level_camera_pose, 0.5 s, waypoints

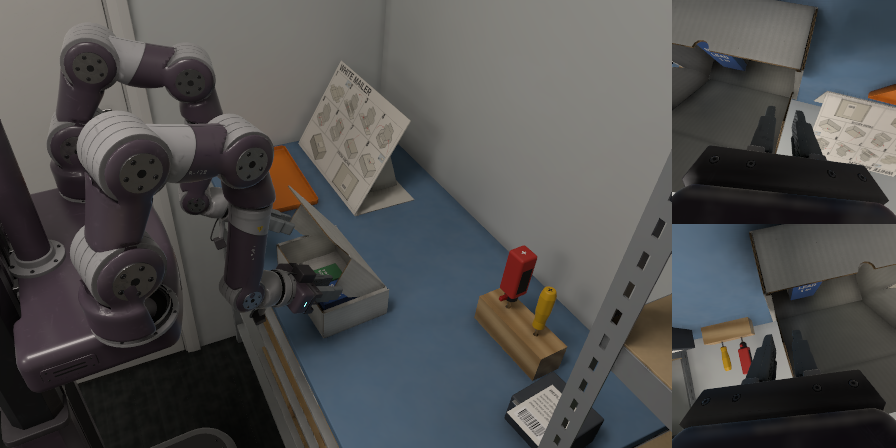R 0 815 811, 68 50 53, -57 -8 82, 26. L -104 817 1018, 83 52 23, -32 8 95, 26. Base. Camera 956, 1 63 78, 100 -1 0
R500704453568550553443492582026 L474704505583552523468508595026 B500500500

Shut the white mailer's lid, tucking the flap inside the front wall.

R496701450569550553443492582026 L469701503583551523468508595026
